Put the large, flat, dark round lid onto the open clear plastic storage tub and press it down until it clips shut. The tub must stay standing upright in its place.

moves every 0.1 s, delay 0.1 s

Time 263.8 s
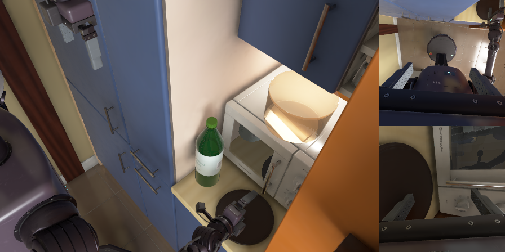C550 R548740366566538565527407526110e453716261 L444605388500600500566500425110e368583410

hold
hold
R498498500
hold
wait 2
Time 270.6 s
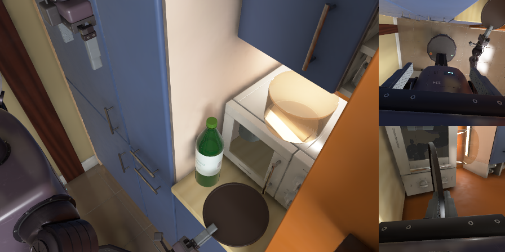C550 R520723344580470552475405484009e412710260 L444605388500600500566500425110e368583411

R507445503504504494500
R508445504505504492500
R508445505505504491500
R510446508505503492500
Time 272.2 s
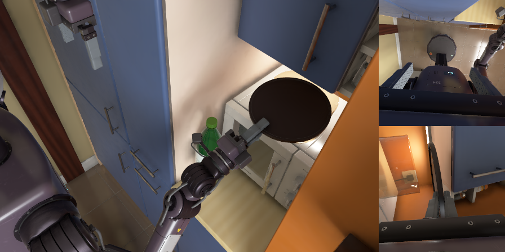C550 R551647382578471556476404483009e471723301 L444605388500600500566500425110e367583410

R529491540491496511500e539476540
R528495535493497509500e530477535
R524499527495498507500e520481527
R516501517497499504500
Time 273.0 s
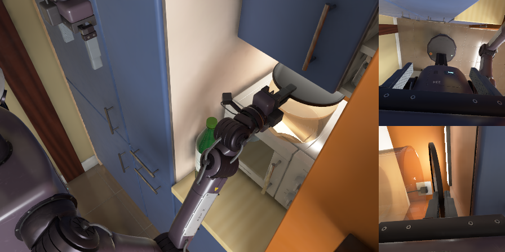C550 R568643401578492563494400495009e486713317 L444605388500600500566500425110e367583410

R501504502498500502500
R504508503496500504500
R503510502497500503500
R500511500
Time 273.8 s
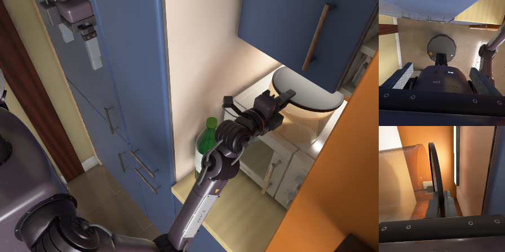C550 R568649401578498563498400499009e484714316 L444605388500600500566500425110e367583410

R494499496
R495498497500500500510
R497499498500500500507
hold
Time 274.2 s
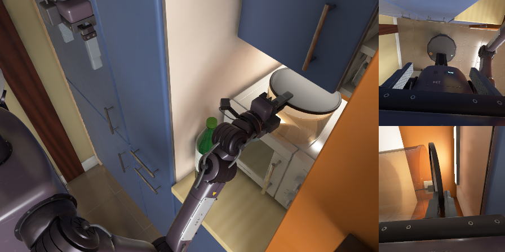C550 R567649400578498563498400499009e484714315 L444605388500600500566500425110e367583410

hold
hold
hold
R498499499
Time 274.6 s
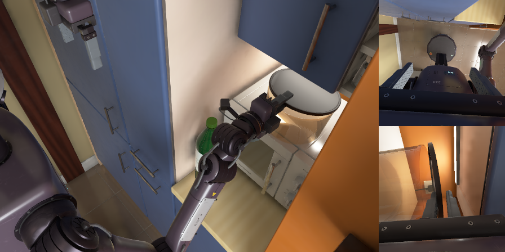C550 R567649400578498563498400499016e484714315 L444605388500600500566500425110e367583410

R495500497499500501500
R492502494497500503500
R490504493497500504500
R489504492498500503500
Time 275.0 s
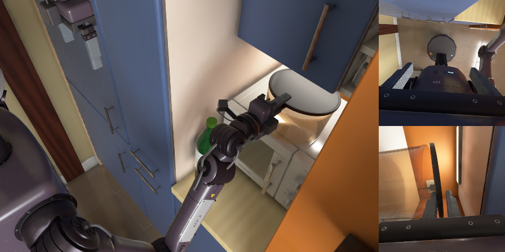C550 R564651398578503563502400502016e483715315 L444605388500600500566500425110e367583410

R489502493499500502500
R490500493
R489498492
R487496491
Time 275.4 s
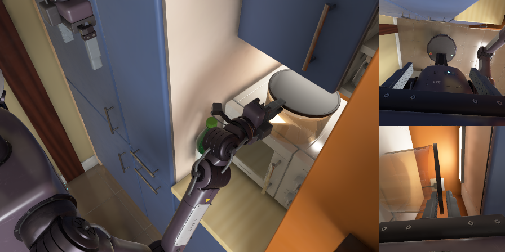C550 R560651394578505563504400503016e480717314 L444605388500600500566500425110e367583410

R491497494
hold
hold
R499499500
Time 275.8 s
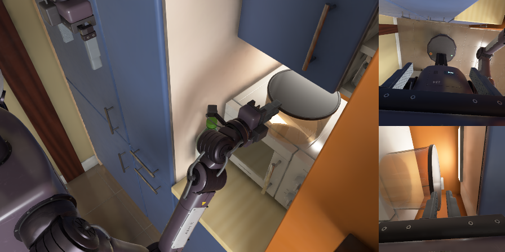C550 R558651393578505563504400503016e480718313 L444605388500600500566500425110e367583410

R499498500500500500484
R502493503499500501500
R507490507497500503500
R515494513497500504500
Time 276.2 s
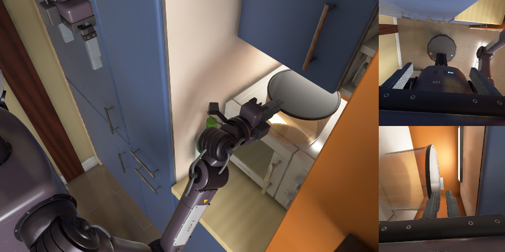C550 R560649394578508563506400505012e482715317 L444605388500600500566500425110e367583410

R521499518497500503500e513485520
R525502521497500503500e513483518
R526504521497500504500e515481515
R522504518497500503500
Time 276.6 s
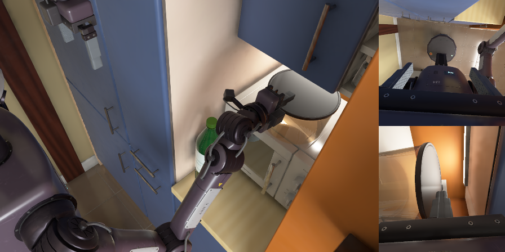C550 R571650404577516562512401510000e488708325 L444605389500600500566500425110e367583410

R517504513498500502500
R508501507499500501500
hold
R498499499
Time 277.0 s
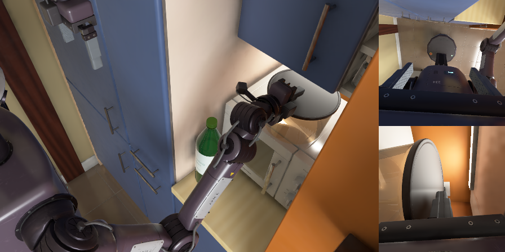C550 R577651408576519562514402512000e491704327 L444605388500600500566500425110e367583410

R498499499500500500500
hold
R498501499
R497503498
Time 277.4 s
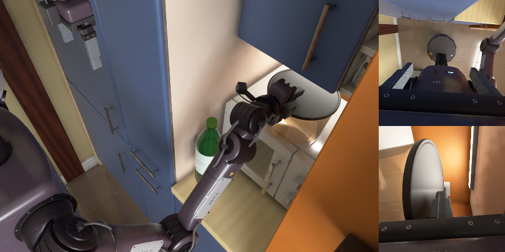C550 R576651407576519562514402512000e491705327 L444605388500600500566500425110e367583410

R496504497
R496504498
R496504498
R496504498
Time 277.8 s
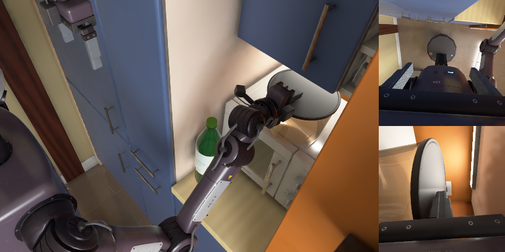C550 R575653406576518562514402511000e490706325 L444605388500600500566500425110e367583410

R497507499
R499508500
R499510500
R499513500
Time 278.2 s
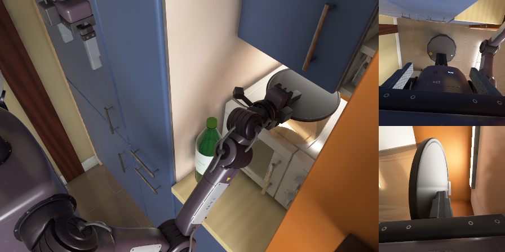C550 R575653406577516562513401510000e489707324 L443605388500600500566500425110e367583410

R500514500
R500516500
R500518500
R500521501
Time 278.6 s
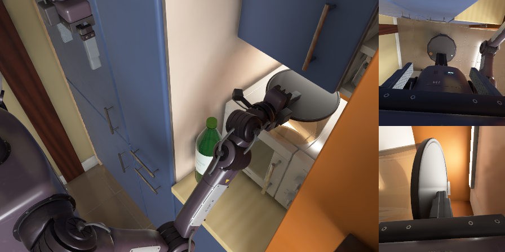C550 R575654406577514562511401509000e489708323 L443605388500600500566500425110e367583410

R500523501
R501501500500500500500
hold
hold
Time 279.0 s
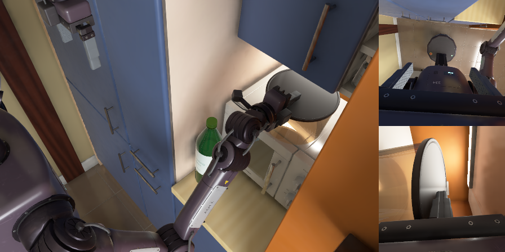C550 R575653406577512563509401507000e489708322 L444605389500600500566500425110e368584411

R499502499
hold
hold
R500502500
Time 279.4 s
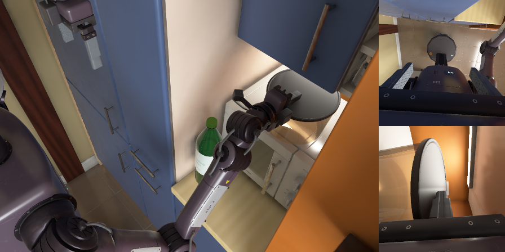C550 R575653406577513563510401508000e489708322 L443605388500600500566500425110e367583410

hold
R501502501
R502502502
R502502502
R502503502
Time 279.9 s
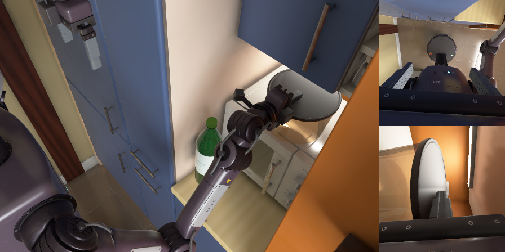C550 R576653406577513562510401508000e489708323 L443605388500600500566500425110e367583410

hold
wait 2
R500501500
R500500501
R501500501
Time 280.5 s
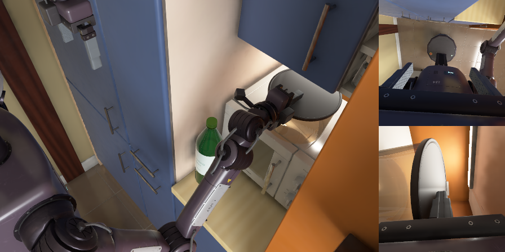C550 R576653407577513562510401508000e490707323 L443605388500600500566500425110e367583410

R501500502
R502501502
R502501502
R502501502
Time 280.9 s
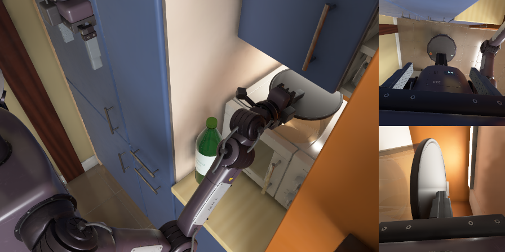C550 R578653407577513562510401508000e490706323 L444605388500600500566500425110e367583410

R501501502
hold
R500501500
hold
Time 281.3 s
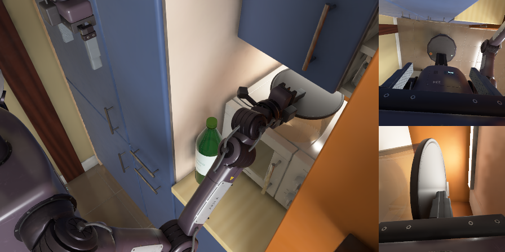C550 R578653408577513562510401508000e491706324 L443605388500600500566500425110e367583410

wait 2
R500499500498500502500
R501498500497500503500
R502499501497500503500
R502501502497500503500
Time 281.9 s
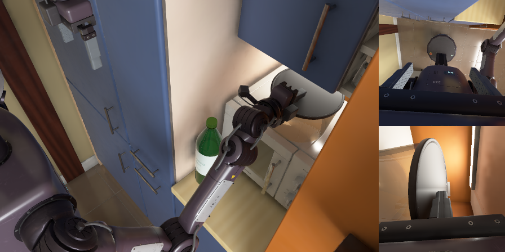C550 R579653408577517562513401511000e492704326 L444605388500600500566500425110e367583410

R501504502498500503500
R500507501499500502500
R501510501499500502500
R501513501498500502500
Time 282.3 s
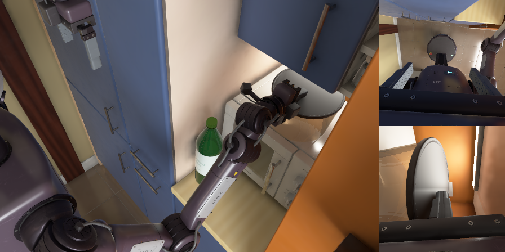C550 R580653409576520562516402512000e492703327 L443605388500600500566500425110e367583410

R502515502497500503500
R502518502496500504500
hold
hold
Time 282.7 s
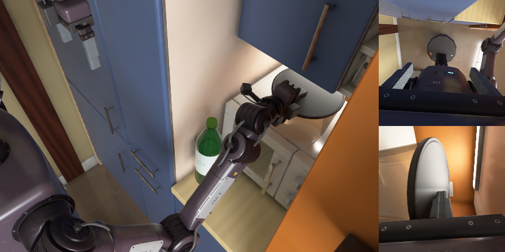C550 R580654409576521562516402513000e492703327 L443605388500600500566500425110e368583411

R504520503
R505523503496500504500
R506526504496500505500
R507529505
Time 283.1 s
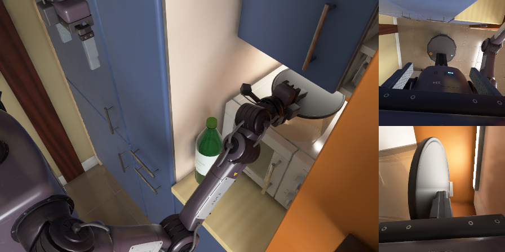C550 R580654409576520562515402513000e492703326 L442605388500600500566500425110e368583411

R508531505495500506500
R509534506
hold
R510534506 L506501502
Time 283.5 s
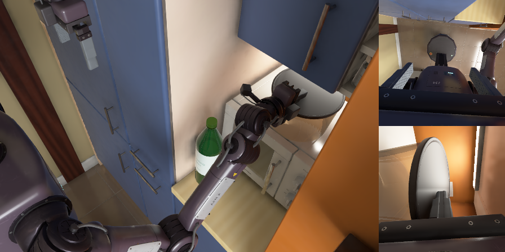C550 R580654409576519562515402512000e492703326 L442604388500600500566500425110e368583411

hold
hold
hold
R512536507
R513538508494500507500
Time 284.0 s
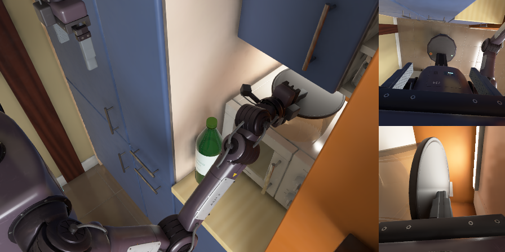C550 R580654409576519562515402512000e492703326 L441604387500600500566500425110e368583411

R515540509
R517542510
R517542511
R515543510
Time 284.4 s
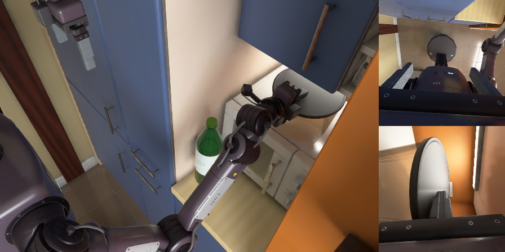C550 R581654410576519562515402511000e493702327 L441604387501600500566500425110e368583411

R514543508
hold
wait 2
R508505503500500501500
hold
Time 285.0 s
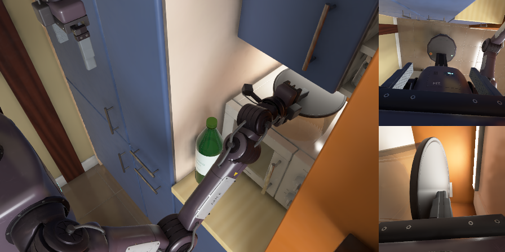C550 R581654410576518562514402511000e493702326 L441604388501600500566500425110e368584411

hold
hold
R497508498 L495499497
hold
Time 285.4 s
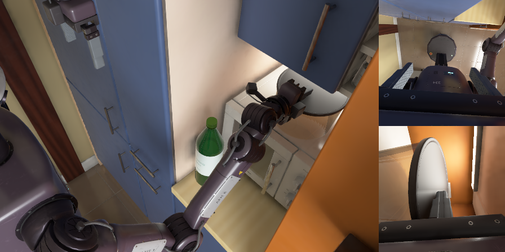C550 R584654411576516563514401509000e493702326 L444605389500600500566500425110e368584411

hold
hold
hold
R499499499500500499500
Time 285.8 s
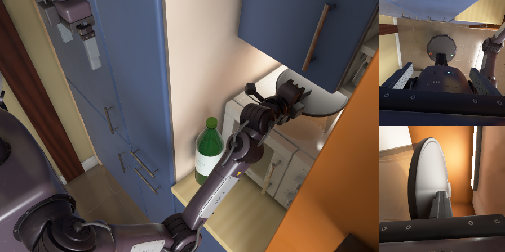C550 R583653410576517563514401509000e493702326 L443605388500600500566500425110e367583410

R496490497503500497500
R487487489506501499500 L499500499
R477490482510501503500
R478494485520502513500e477516513
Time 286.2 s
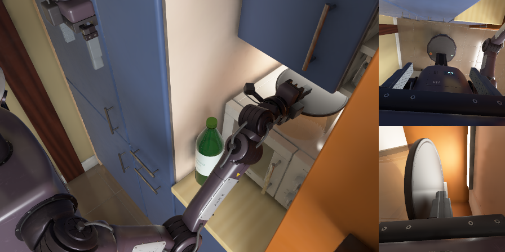C550 R580650407577512563513401503000e490706324 L444605389500600500566500425110e367583410

R486495490530504524500e472510529
R493497497535505530500e473502536
R497500500536506533500e475496538
R499501501535506534500
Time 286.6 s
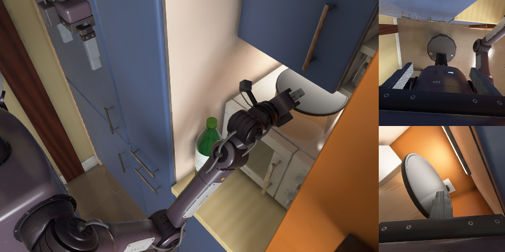C550 R575649404577511563546422458000e478708339 L443605388500600500566500425110e367583410

R500501501535507533500
R502503502532507532500e489487522
R503503503527507529500e498488513
R502501501516505518500
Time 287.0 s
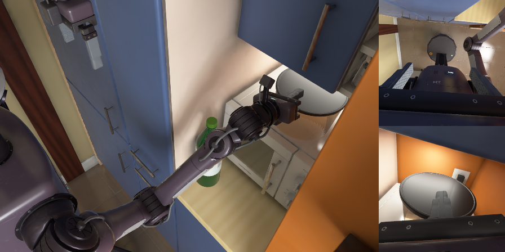C550 R576650405576517563565483426000e472703350 L444605389500600500566500425110e367583410

hold
hold
hold
hold
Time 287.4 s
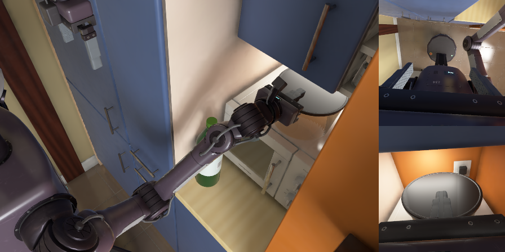C550 R577650405576519562564496423000e473702350 L444605388500600500566500425110e367583410

hold
hold
R499499498
hold
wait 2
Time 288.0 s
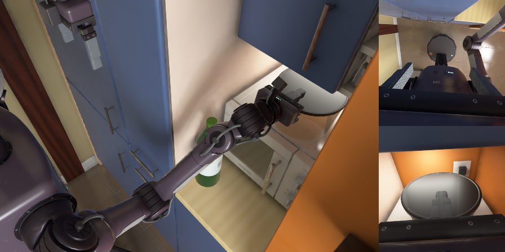C550 R577650405576519562564496423000e473703350 L444605388500600500566500425110e367583410

R511499511501500503500
R524500522501501506500
R528501525500501505500
R525503522499500503500
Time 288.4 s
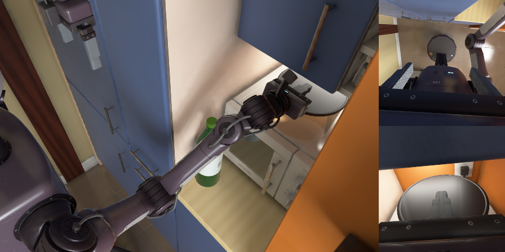C550 R585651413575523561563500422000e479695353 L444605388500600500566500425110e367583410

R516502515499500502500
R508501507499500501500
R503501502
R500502501
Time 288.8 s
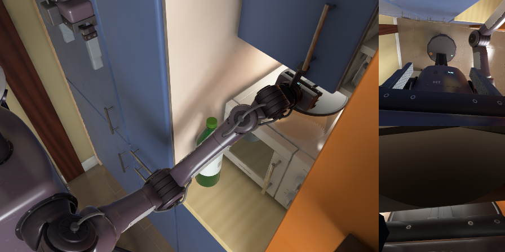C550 R591652417575526561563500423000e482690353 L444605388500600500566500425110e367583410

R500504501
R501505502
R501506502499500501500
R501509502
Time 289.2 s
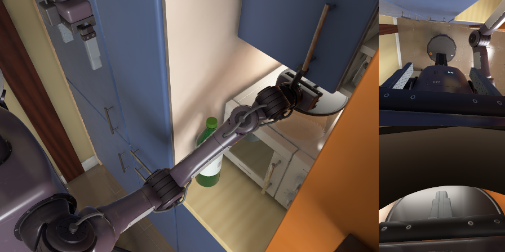C550 R592653418575525561563500423000e482690353 L443605388500600500566500425110e367583410

R501513501498500502500
R502516502498500503500
R503519502498500504500
R504522503
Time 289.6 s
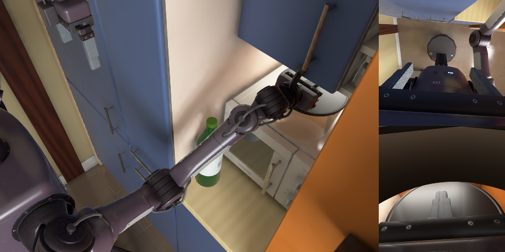C550 R592653418575524561563500422000e483690353 L443605388500600500566500425110e367583410

R504523503497500505500
hold
hold
hold
R504526502
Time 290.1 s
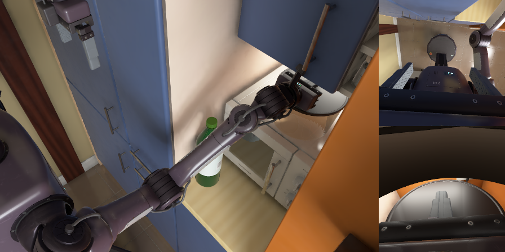C550 R592653419576524561563500422000e483690353 L443605388500600500566500425110e368583411

R504528502496499506500
R504530502
R505531503495500507500
R506533503495500508500
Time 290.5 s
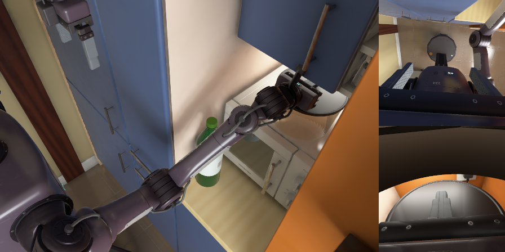C550 R592653419576523561563499422000e483690353 L442605388500600500566500425110e368583411

R506534503
R506534504495499508500
R507535504
R507536504494500509500
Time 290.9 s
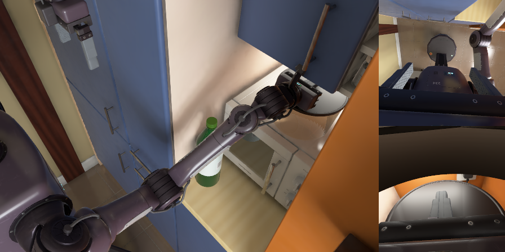C550 R592653419575524561563499423000e483689353 L442605388500600500566500425110e368583411

hold
R507536504
hold
R507537503
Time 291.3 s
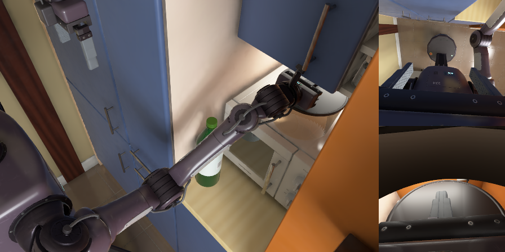C550 R592653419576524561563499422000e484689353 L442605388500600500566500425110e368583410

R507537503
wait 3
R505530502496499507500
R503522501497499506500
R501515501498500505500
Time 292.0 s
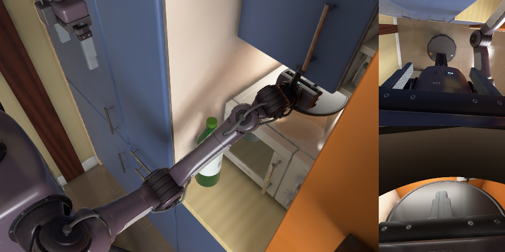C550 R592653419575524561563499422000e483689353 L442605388500600500566500425110e368583411

R500508500498500503500
R498502498499499501500
R496496497500500501500
R495493497500500500500
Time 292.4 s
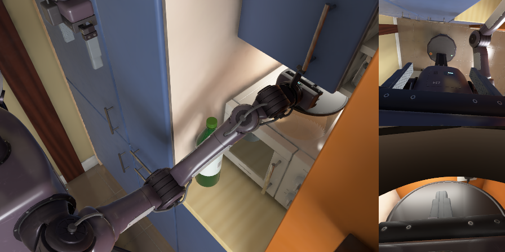C550 R592653419575523562563500423000e483690353 L444605389500600500566500425110e368583411

R496491498
R497494498500500500500
hold
hold
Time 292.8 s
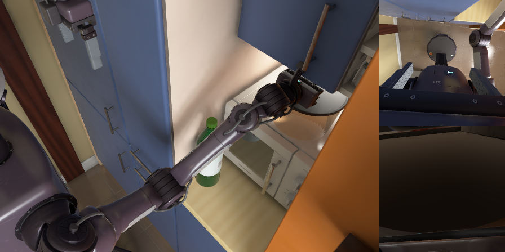C550 R591650419575523562563500423000e483689353 L443605388500600500566500425110e367583410

hold
hold
hold
R489502491
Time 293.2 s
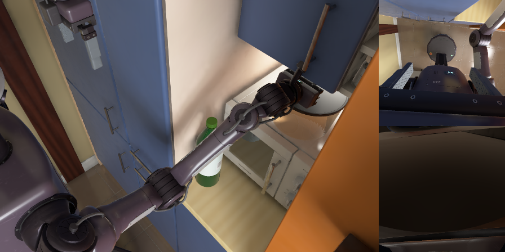C550 R592650419575523562563500423000e483689353 L444605389500600500566500425110e367583410

R482505484499500501500
R487506488
R495503496499500501500
R499503500
